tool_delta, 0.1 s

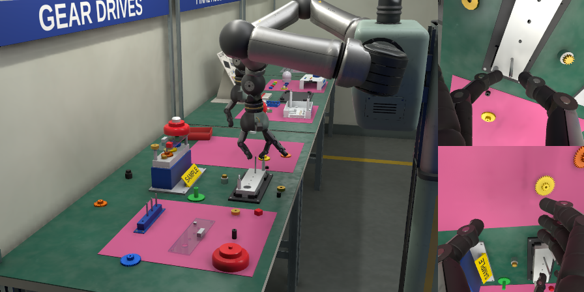R 82 506 1764, 0 100 1, 96 0 -27, 71, tips 0 -46 145, 23 44 147, 0 44 147, -23 44 147. L 113 548 1548, 4 100 0, -100 4 -4, 20, tips 0 19 145, 23 -94 137, 0 -18 147, -23 -94 137. Base. Camera 642, 0 32 95, 100 1 0

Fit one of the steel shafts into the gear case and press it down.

R500500500500500500501t500500500i500500500m500500500r500500500 L500500492499500500521t500512500i500496497m500488500r500496497 B500500500
